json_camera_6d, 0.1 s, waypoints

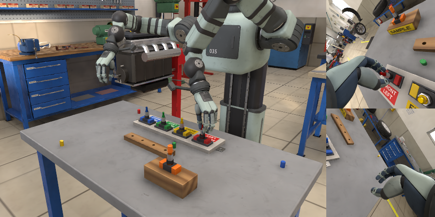R -229 -118 1095, 1 94 34, -46 30 -84, 22, tips 12 22 104, 20 56 105, 5 57 105, -8 34 55. L 129 63 853, 0 94 34, -39 -32 87, 18, tips 12 -24 104, 20 -55 105, 5 -55 105, -9 -34 55. Base. Camera 411, 0 -94 -34
{"right": {"position": [-0.229, -0.118, 1.095], "rotation": [0.890, 0.143, -0.432, -0.455, 0.304, -0.837], "gripper": 0.022, "thumb": [0.012, 0.022, 0.104], "index": [0.020, 0.056, 0.105], "middle": [0.005, 0.057, 0.105], "ring": [-0.008, 0.034, 0.055]}, "left": {"position": [0.129, 0.063, 0.853], "rotation": [-0.922, 0.132, -0.364, -0.387, -0.318, 0.865], "gripper": 0.018, "thumb": [0.012, -0.024, 0.104], "index": [0.020, -0.055, 0.105], "middle": [0.005, -0.055, 0.105], "ring": [-0.009, -0.034, 0.055]}, "base": [0.000, 0.000, 0.000]}

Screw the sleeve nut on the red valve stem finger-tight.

{"right": {"position": [-0.229, -0.118, 1.095], "rotation": [0.886, 0.146, -0.439, -0.463, 0.302, -0.833], "gripper": 0.022, "thumb": [0.012, 0.022, 0.104], "index": [0.020, 0.056, 0.105], "middle": [0.005, 0.057, 0.105], "ring": [-0.009, 0.034, 0.054]}, "left": {"position": [0.126, 0.065, 0.851], "rotation": [-0.922, 0.141, -0.361, -0.388, -0.314, 0.866], "gripper": 0.009, "thumb": [0.012, -0.029, 0.104], "index": [0.020, -0.052, 0.105], "middle": [0.005, -0.052, 0.105], "ring": [-0.009, -0.034, 0.055]}, "base": [0.001, 0.000, 0.001]}
